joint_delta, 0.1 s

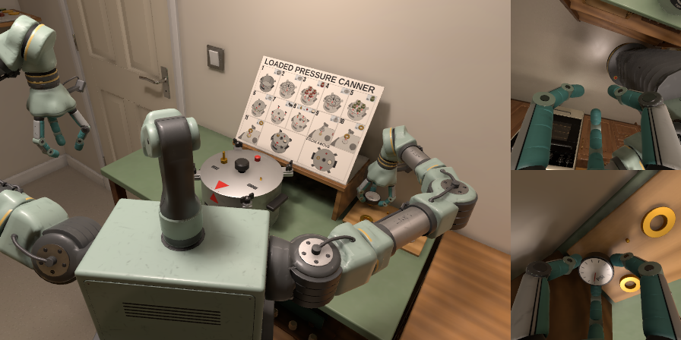R joints 95 61 -97 76 -116 95 -2, 559 -474 50, 15 3 -99, -97 20 -14, 48, tips 0 -32 146, 28 16 147, -28 16 146. L joints 154 65 -110 114 -112 150 -85, 302 351 329, 0 0 -100, 24 -97 0, 41, tips 0 29 146, 25 -14 146, -25 -14 146. Torso joints 313. Base. Camera -371 -131 771, 82 4 -57, 8 -100 4

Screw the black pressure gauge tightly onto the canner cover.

R543517493526508542414485t500514496i483489493m516490494 L501500500501500500500501t500500500i500499500m500500500 B500500500
